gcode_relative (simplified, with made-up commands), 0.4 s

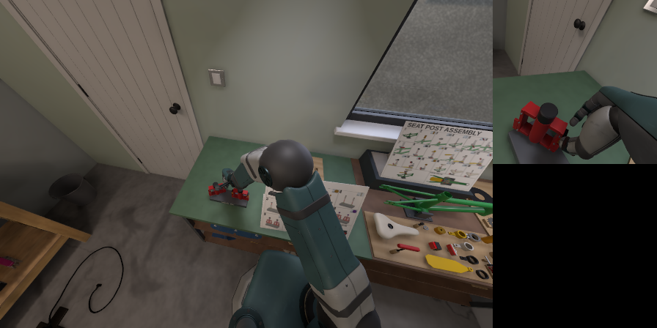R 368 498 115, -13 20 -97, 78 62 3, 12, tips 16 27 124, 15 66 126, 6 43 74. Base. Head 25 52. Camera 9 206 858, 56 26 -79, 42 -91 0

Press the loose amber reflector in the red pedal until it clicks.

G91 G1 X-6.6 Y-7.2 Z23.4 A-4.8 B-2.0 C6.1 S12.6
